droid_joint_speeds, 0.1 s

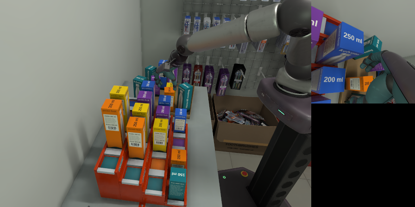R joints -32 52 -66 103 43 31 -3, 526 -191 234, -21 -5 -98, 67 -74 -10, 65, tips 15 7 124, 24 86 125, 6 87 126, -10 40 66, -21 39 60. Torso joints 798. Base. Camera 731 596 721, -16 -80 -59, -98 18 1

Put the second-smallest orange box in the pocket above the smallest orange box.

[0.97, -0.67, 1.08, 0.16, 0.02, -0.58, -1.56, 0.32, 0.000, 0.000, 0.000, 0.000, 0.000, 0.000, 0.000, 0.000, 0.000, 0.000, 0.000, 0.000, 0.000, 0.000, 0.000, 0.000, 0.000, 0.000, 0.00]
